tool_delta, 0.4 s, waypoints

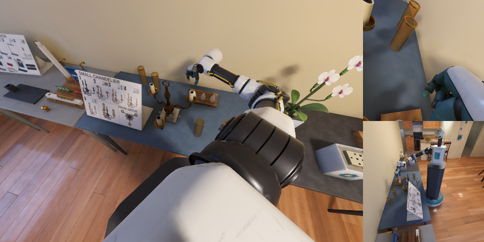R 72 542 638, 0 100 0, -65 0 76, 29, tips 15 16 124, 15 77 125, 6 44 75, -10 40 66, -21 40 59. Base. Head -44 57. Camera 1473, 1 85 53, 100 -1 0

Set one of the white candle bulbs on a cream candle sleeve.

R478492588500499508500t500500500i500500500m500500500r500500500l500500499 B500500500
